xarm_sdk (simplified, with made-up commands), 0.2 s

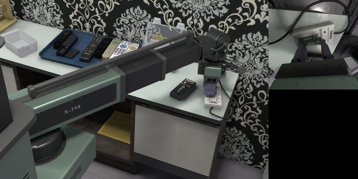R 592 -347 40, -13 -4 -99, -95 -27 14, 44. Camera -529 -518 869, 73 30 -61, 40 -92 3
arm.set_servo_cartesian([592.2, -347.2, 40.2, 172.1, 0.1, -74.5])
arm.set_gripper_position(396)

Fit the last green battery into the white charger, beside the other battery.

arm.set_servo_cartesian([592.2, -347.2, 40.1, 172.1, 0.1, -74.5])
arm.set_gripper_position(531)
